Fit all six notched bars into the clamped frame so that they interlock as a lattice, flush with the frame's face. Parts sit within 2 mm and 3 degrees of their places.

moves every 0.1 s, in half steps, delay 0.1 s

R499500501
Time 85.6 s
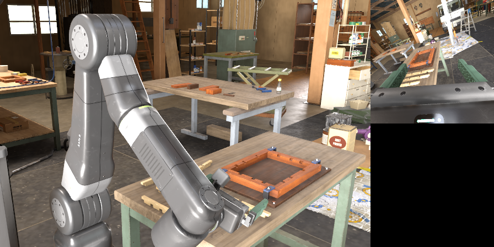C516 R532590433557507582578526444110e461511428

B500502499
B498506496
R499498504 B497511493
B495517489
B493524485
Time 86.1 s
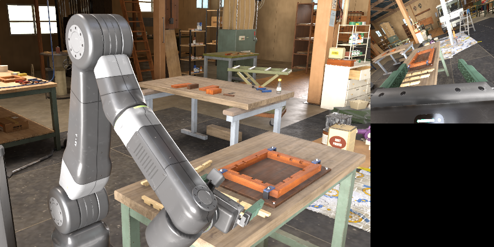C516 R529590434558507581577527442110e459510429

B492529481
B491534478
B490539475
B488544471
B487549468
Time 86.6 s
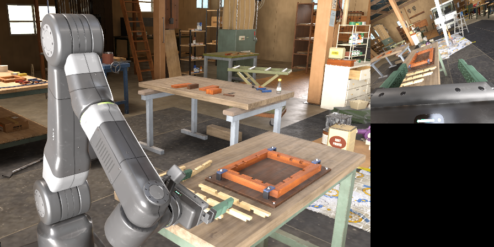C516 R513590436564507576572527436110e444510437

B487553466
B486557464
B485560461
B484563459
B484565458
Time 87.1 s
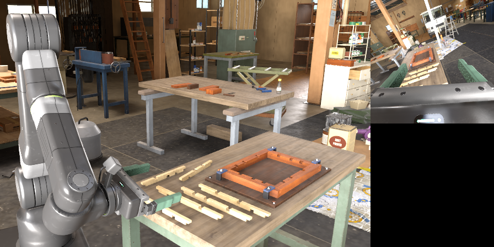C516 R486590443574507567563527427110e418510453

B484568457
B483569455
B483570454
B483571454
B483572454
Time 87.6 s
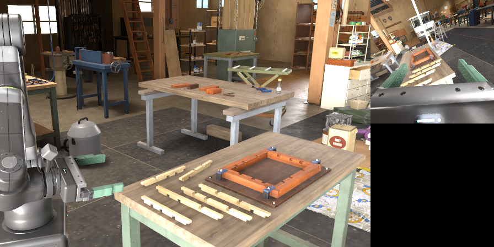C516 R454590456584507553550527417110e390510477

B482571454
B482570455
B483569456
B484567457
B484565458
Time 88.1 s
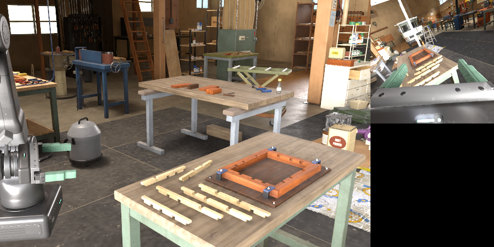C516 R425590476592507538535527410110e365511507

B484562460
B485559462
B486555464
B487551466
B488547469
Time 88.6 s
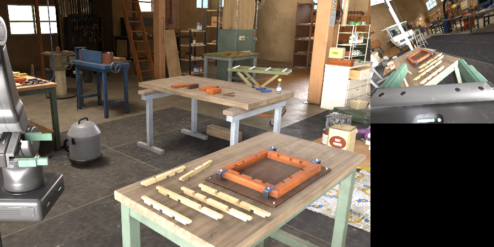C516 R403590496597507524521526406110e348511536

B489543473
B490538476
B491532479
B493527482
B494521486
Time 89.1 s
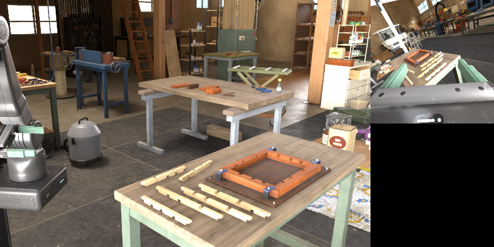C516 R390590511599507515512526404110e339511557

B496516490
B497510494
hold
B501503498
B503508495
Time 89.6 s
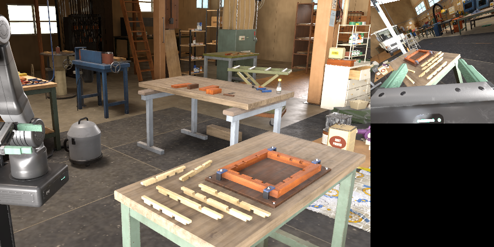C516 R387590515599507512510526404110e336511565

B506514490
B508521486
B510527483
B513532480
B515537476
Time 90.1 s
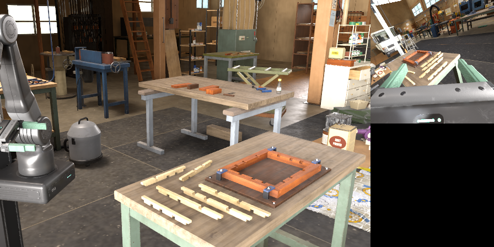C516 R388590522599507507505526404110e339510573

B517542472
B519547469
B521551466
B523554464
B525558462
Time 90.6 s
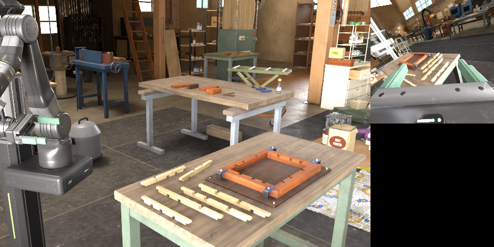C516 R393590538600507496494526404110e349510593

B526561460
B527563458
B527564457
B528566456
B528567455
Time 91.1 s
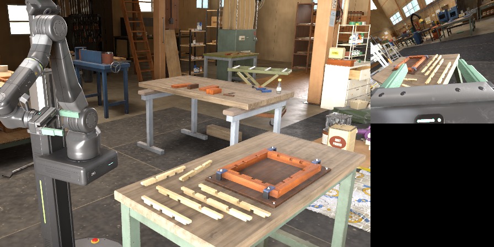C516 R402590559598507480479527406110e367510619

B529567455
B529566456
B528566457
B527564457
B526562459
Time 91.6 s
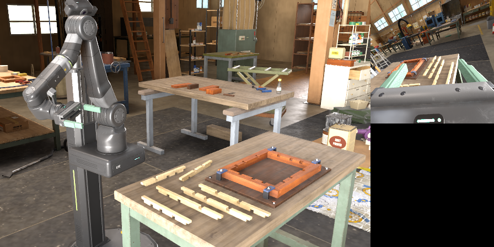C516 R415590579593507464464527411110e391511644

B525559461
B524557463
B522553464
B520549467
B518545470
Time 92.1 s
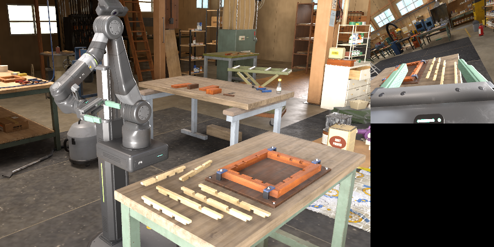C516 R429590594587507451451526417110e415511663

B517540474
B514535477
B512529481
B509523484
B507518488
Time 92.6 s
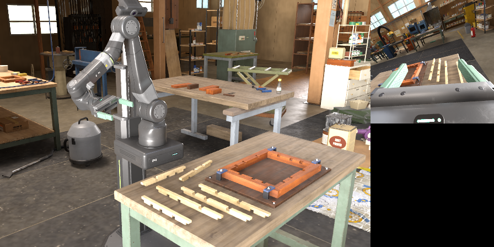C516 R439590603582507444444526422110e432511673

B504512492
B502506497
hold
hold
hold
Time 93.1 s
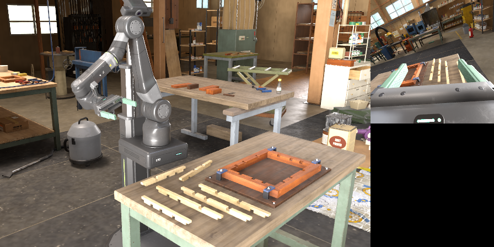C516 R441590605581507442442527423110e437511676

hold
R513500501499496504460
R527500504497488509460
R557502508493474519460
R584502511489460528500
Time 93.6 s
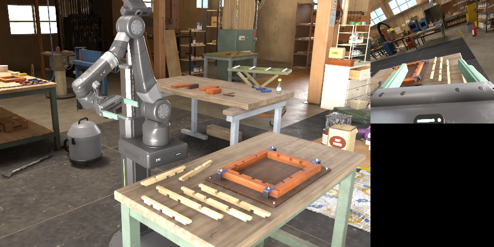C516 R445590605584510447446523419110e438510676

R599502518485448536500
R601502525481442540460
R595502531478442540465
R585500535477442536500
R578498537475440534500
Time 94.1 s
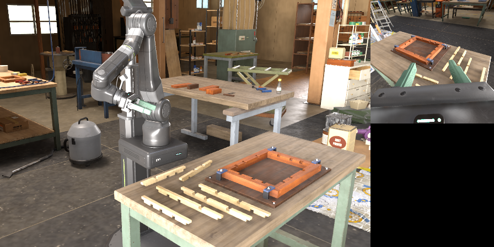C516 R470591611593536489490495401070e452507677

R571496536474440533500
R564494537471440530500
R557490536469440529500
R553486534468440527500
R549482533468440525500
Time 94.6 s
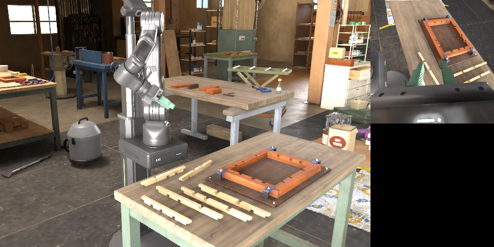C516 R488590621573564524549475416035e462505685

R544478532468440522500
R542476529466440520500
R541472526466440520500
R539466523466442518500
R537462522465442516500
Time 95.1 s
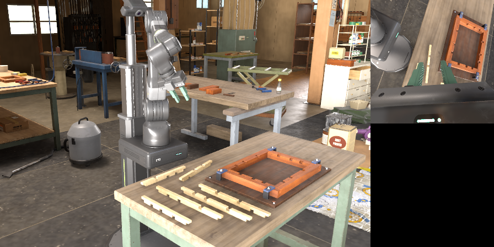C516 R500583628540585533590471467035e465504696

R537458522463442515500
R539452521465442513500
R539450521466442512500
R537444522465442510500
R537442522465444508500
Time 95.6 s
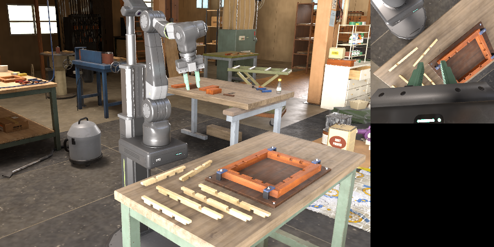C516 R510571634513598516594483528035e460504706

R534440522466450506500
R529446519472456506500
R520462514480470503500
R511480505490484502500
R504494501497494500500
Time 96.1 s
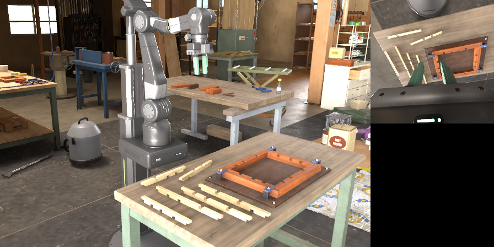C516 R518557639506600494577500564035e452505710

hold
hold
hold
R500504500
R500516500e500516500
R500532500e500534500
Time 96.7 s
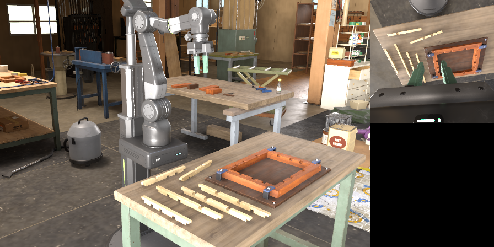C516 R518557639506600494576500565035e452505710

R500544500e499544501
R500552500e499544501
R499550501e499542501
R500542500e499540501
R500536500e500540500
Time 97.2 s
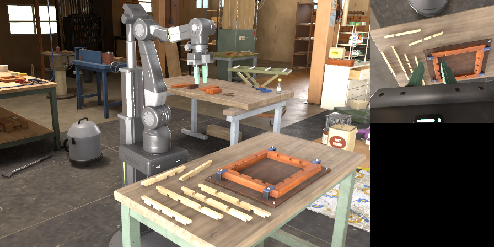C516 R518569639506600494576500565035e452516710

R500538500e500542500
R500534500e500542500
R500520500e500534500
hold
hold
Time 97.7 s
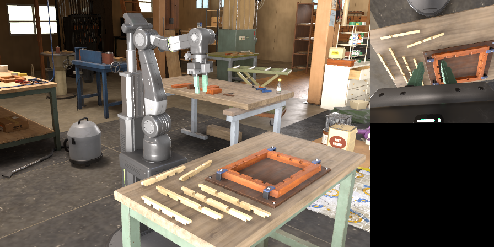C516 R518578639506600494576500565035e452526710

hold
hold
hold
R501506493
R501512482499500499500
R504528459497498497500
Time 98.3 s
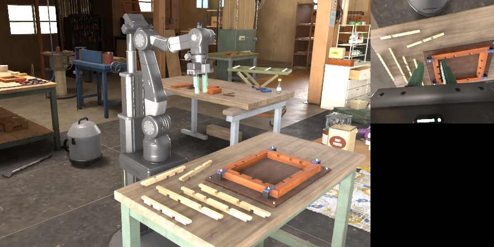C516 R518578638506600494576500565035e452527710

R506546433494498497500
R507562409491498494500
R508570397491496492500
R508574391491496492500
R508574391490498493500
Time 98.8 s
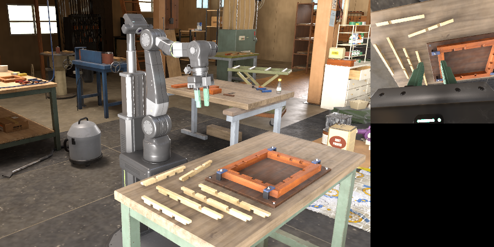C516 R519592619510599489574500567035e462526702

R510574392490498493500
R510574392491496492500
R508574391491496492500
R508572391490496493500
R510572392490496493500
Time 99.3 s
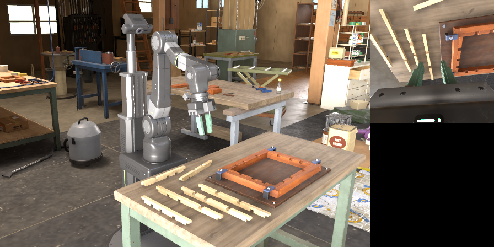C516 R522612590518597483572499569035e477528681

R510572392491498492500
R508574397491498492500
R508576405490498493500
R507584426491498494500
R505586452496498496500
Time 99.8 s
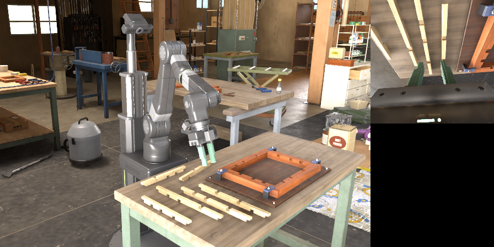C516 R524632561524594476570500571035e487538656

R504562476
R501536493
R499514501
R499504501499500499500
hold
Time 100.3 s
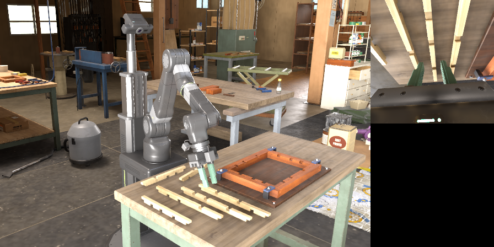C516 R525647554526593475570500572035e490544646

R500498503
R501500501
R507516496
R514538488
R518564487
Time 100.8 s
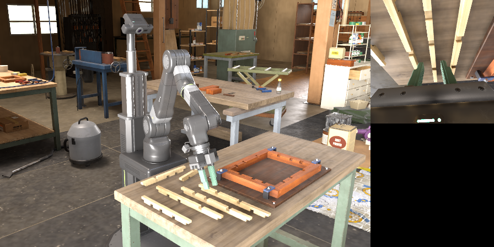C516 R526650553527593475570500572035e491545645

R515578490
R507562496
R503534500
R500512503
hold
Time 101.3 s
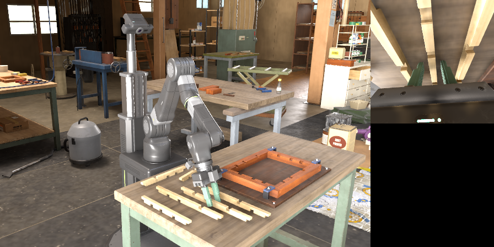C516 R528665551527593475570500572035e495552637

hold
R499498501499500501464
hold
hold
hold
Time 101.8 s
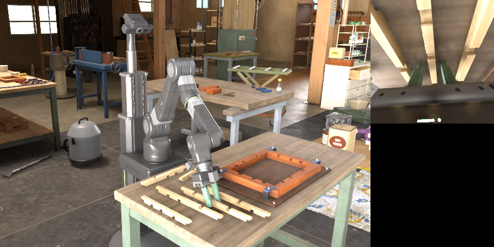C516 R528665551526593474570500572035e496552637

hold
hold
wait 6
R500496503
hold
hold
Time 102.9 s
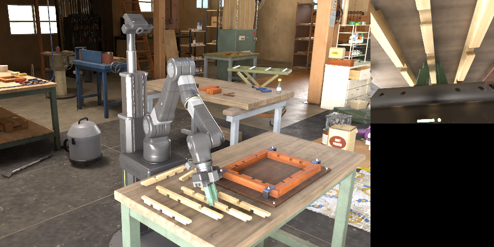C516 R528665551526593474570500572013e496552637

hold
R500484503
R500466503
R499440501
R500422503
R509428508500494500500
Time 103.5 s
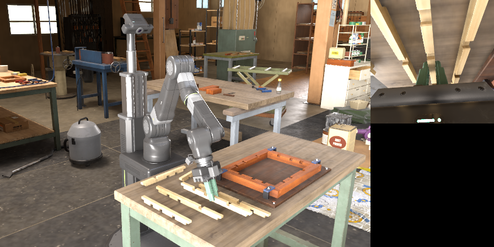C516 R528658551526593474570501572013e494550640

R523448519500486500500
R550470537500472500500
R574484555500458500500
R596490568501448499500
R606490577500442497500
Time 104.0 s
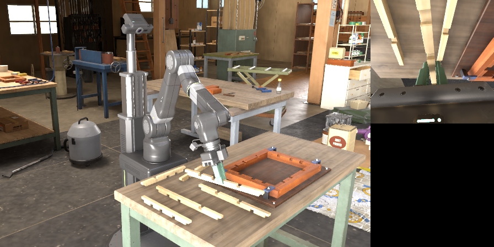C516 R539646559531593480554501584013e495545647

R609492580499440499500
R607492582500440500500
R607496582501438499500
R606498580501438499500
R606502580501440499500
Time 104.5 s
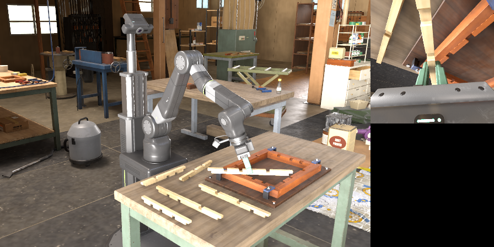C516 R568644580537593500500500600013e505547652

R605504582501440499500
R603504580500440497500
R600506578500442497500
R587506568501448499500
R569508555500458500500
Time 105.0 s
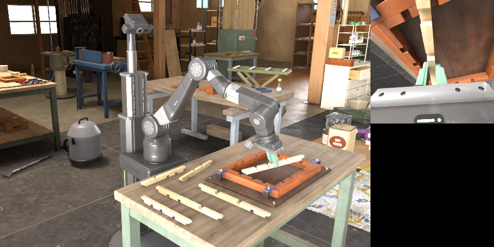C516 R597646601532593520446500584013e521555654

R542516535500474500500
R520524517501488499500
R504526504501496499500
R499522501
R497512500
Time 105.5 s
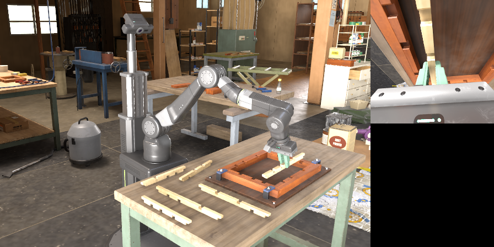C516 R608651609527592528429500570013e530562655

R497502500
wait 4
R497498500
hold
hold
hold
R497500500
R497504500
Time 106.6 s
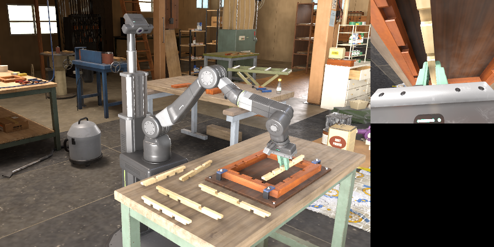C516 R607653609527592527429500570013e530562654

R497508500
R499510501
R499510501
R499508501
R497506500
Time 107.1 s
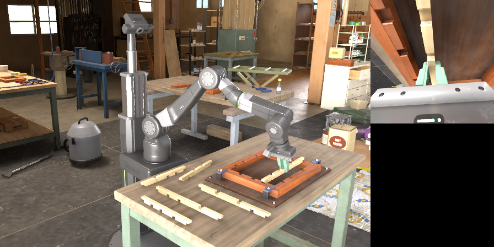C516 R607656609527592527429500570013e531563654

R496506499
R494506497
R493508496
R493510496
R496510499499500501500
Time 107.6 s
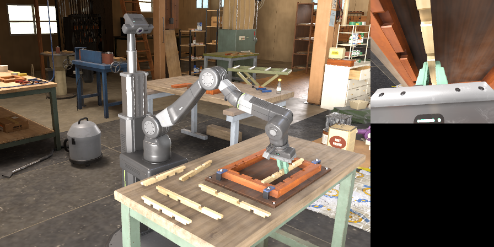C516 R607657609527592527429500570013e531564653

R497512500499500501500
R497510500499500501500
R497512500
R497512500
hold
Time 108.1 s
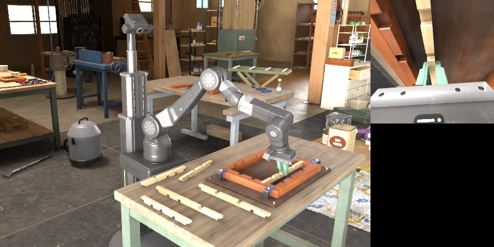C516 R607659609526593527429500570013e532565653

hold
R499498501500500500500
hold
hold
hold
R497498500500500500519
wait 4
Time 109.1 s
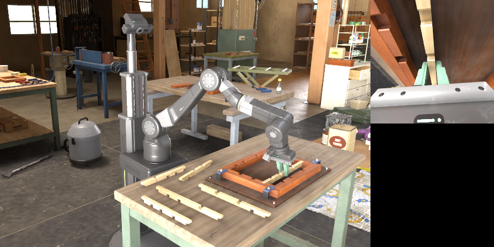C516 R607660609526593527428500570027e532565653

R499498501
R499498501500500500504
R499492501499500501500
R497484500
R496462501
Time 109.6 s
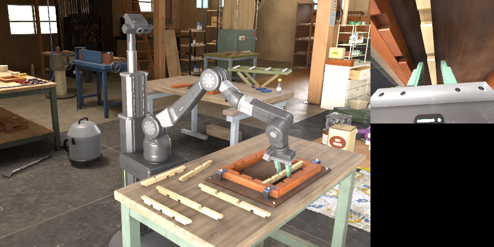C516 R607659609526593527429500570036e532565653

R496436501
R490434502499508499500
R479454505499520499500
R461474509499540501500
R439484514500562503500
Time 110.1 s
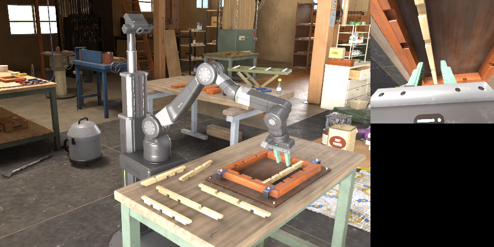C516 R605647609528593524434501575036e527558657

R424490518500576503500
R414492517499582501500
R413494518499586501500
R410494518500588503500
R408496520501588504500
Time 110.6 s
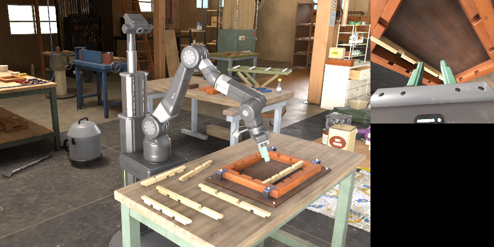C516 R585644614535594501497500600036e509540670

R408496520503586503500
R408498520501586501500
R407500521501588501500
R406502523503590503500
R404504524503588503500
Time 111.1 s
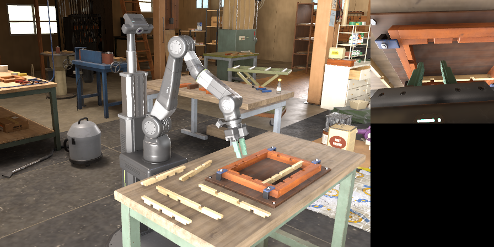C516 R560644619524594477571500570036e494531683

R404506524501588501500
R404506524503588500500
R404508524503588500500
R404508527503588500500
R413508527503582500500
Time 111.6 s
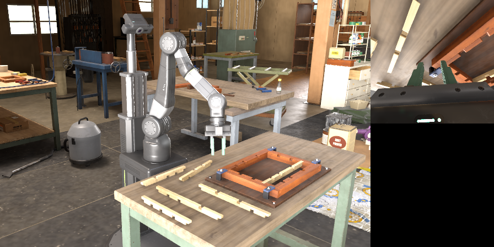C516 R535645625499595469600500496036e485528689

R425508522503570500500
R448506516501550501500
R470504510501528501500
R487502504500512500500
R496500501500504500500
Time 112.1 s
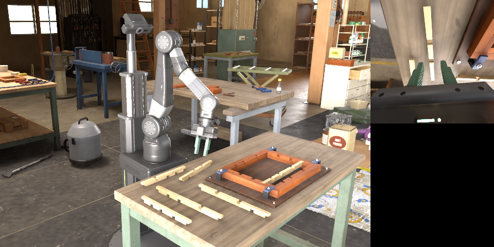C516 R518647631483596476583500444036e480527691

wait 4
R500500500
hold
R500500500
hold
R500500500
hold
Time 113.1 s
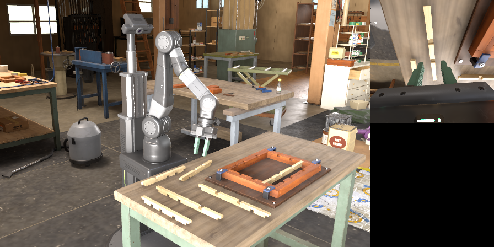C516 R517647631483596476582500443036e480527691

R496512496
R490530487
R487554482
R487574482
R490570487
